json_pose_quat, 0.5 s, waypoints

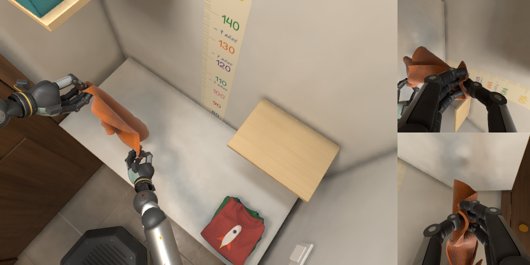R 636 55 225, 49 72 -50, -87 44 -21, 0, tips 0 -5 143, 23 1 144, 0 13 147, -23 3 144. L 652 196 540, 80 -3 -60, 60 1 80, 3, tips 0 8 142, 23 -4 144, 0 -13 147, -23 -5 145. Base. Camera 560 -288 1176, 28 21 -94, 62 -79 1
{"right": {"position": [0.636, 0.055, 0.225], "rotation": [0.468, -0.496, 0.710, 0.178], "gripper": 0.000, "thumb": [0.000, -0.005, 0.143], "index": [0.023, 0.001, 0.144], "middle": [0.000, 0.013, 0.147], "ring": [-0.023, 0.003, 0.144]}, "left": {"position": [0.652, 0.196, 0.540], "rotation": [0.325, 0.634, 0.632, 0.305], "gripper": 0.003, "thumb": [0.000, 0.008, 0.142], "index": [0.023, -0.004, 0.144], "middle": [0.000, -0.013, 0.147], "ring": [-0.023, -0.005, 0.145]}, "base": [0.000, 0.000, 0.000]}

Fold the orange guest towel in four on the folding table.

{"right": {"position": [0.640, -0.009, 0.261], "rotation": [0.429, -0.554, 0.713, 0.026], "thumb": [0.000, 0.005, 0.138], "index": [0.023, 0.001, 0.143], "middle": [0.000, 0.001, 0.143]}, "left": {"position": [0.651, 0.201, 0.508], "rotation": [0.324, 0.631, 0.643, 0.288], "gripper": 0.000, "thumb": [0.000, -0.001, 0.138], "index": [0.023, -0.003, 0.143], "middle": [0.000, -0.002, 0.143], "ring": [-0.023, -0.003, 0.144]}}
